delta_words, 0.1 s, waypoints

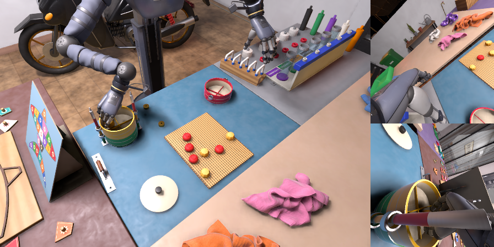R -311 724 625, -42 90 4, -20 -5 -98, 24, tips 15 20 124, 15 74 126, 6 44 67, -10 42 59, -22 41 54. L 291 525 819, 0 100 0, -56 0 83, 96, tips 15 12 123, 21 -106 124, 4 -106 125, -13 -107 122, -28 -104 102. Base. Camera 818, 1 76 65, 100 -1 0

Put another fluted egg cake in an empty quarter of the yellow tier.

R up 61 tipaway 0 open 9t500493500i500506500m500500506r500499505l501498505 L right 0 B500500500
